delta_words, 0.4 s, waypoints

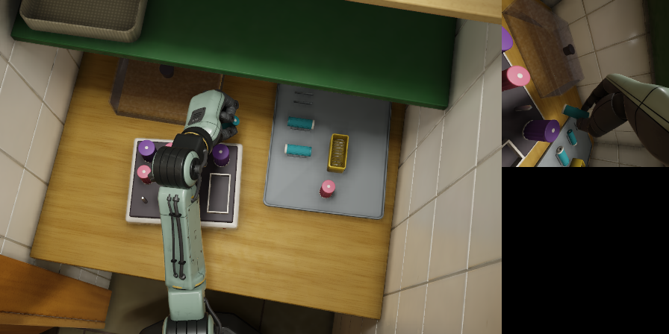R -45 1277 442, 53 84 14, -15 -7 99, 6, tips 20 39 149, 22 75 150, 8 54 76, -13 51 68. Base. Camera 2273, 0 97 26, 100 0 0

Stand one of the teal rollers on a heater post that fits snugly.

R left 58 up 8 near 40 tipaway 1 ccw 6 tipright 19 close 6t502519494i502483494m500500500r500499501 B500500500
